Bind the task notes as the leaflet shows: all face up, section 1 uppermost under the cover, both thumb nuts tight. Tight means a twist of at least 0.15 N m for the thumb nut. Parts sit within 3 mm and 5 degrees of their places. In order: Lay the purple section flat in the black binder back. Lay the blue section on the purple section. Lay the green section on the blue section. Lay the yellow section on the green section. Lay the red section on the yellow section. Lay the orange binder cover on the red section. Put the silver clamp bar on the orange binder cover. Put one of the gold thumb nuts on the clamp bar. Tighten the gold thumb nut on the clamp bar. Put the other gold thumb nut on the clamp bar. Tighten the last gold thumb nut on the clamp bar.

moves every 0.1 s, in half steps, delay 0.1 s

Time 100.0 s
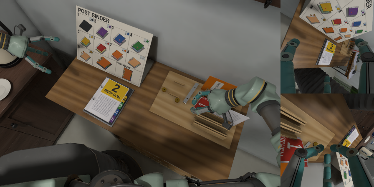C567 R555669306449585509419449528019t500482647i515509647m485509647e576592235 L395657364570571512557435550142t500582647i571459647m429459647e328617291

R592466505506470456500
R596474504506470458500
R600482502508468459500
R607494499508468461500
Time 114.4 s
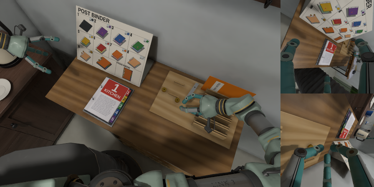C567 R547681311433570524444430544019t500482647i515509646m484509647e575598240 L395657364570571512557435550142t500582647i571459647m429459647e328617291

R608460521505470454500
R606460525504470456500
R602460529504472456500
R599462532504472456500
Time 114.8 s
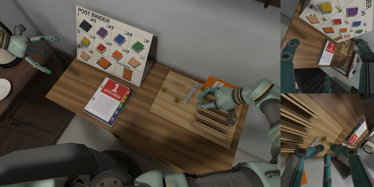C567 R565676314448584517422446531019t500482647i515509646m484509647e575598242 L395657364570571512557435550142t500582647i571459647m429459647e328617291

R599464536507472454500
R598464542509470455500
R596466548509470455500
R593468556510470457500
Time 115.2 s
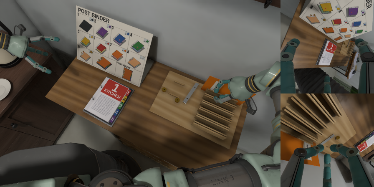C567 R580671319464592514409462519019t500482647i515509646m484509647e574599248 L395657364569571512557435550142t500582647i571459647m429459647e328617291

R590472564512470457500
R584474565512470461500e478510580
R559480550509478471500e479504564
R533486528
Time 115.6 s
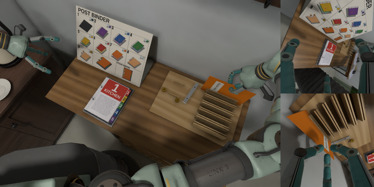C567 R597667330486598516401486499019t500482647i515509646m484509647e572601258 L395657364569571512557435550142t500582647i571459647m429459647e328617291

hold
hold
hold
hold
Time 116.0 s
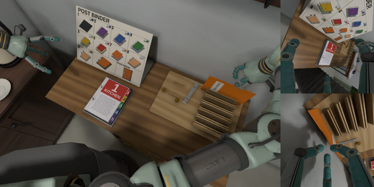C567 R601666334492598517400493493019t500482647i515509646m484509647e570601262 L395657364570571512557435550142t500582647i571459647m429459647e328617290

R500524498502500498500
R500550500
R500570498
R498574496
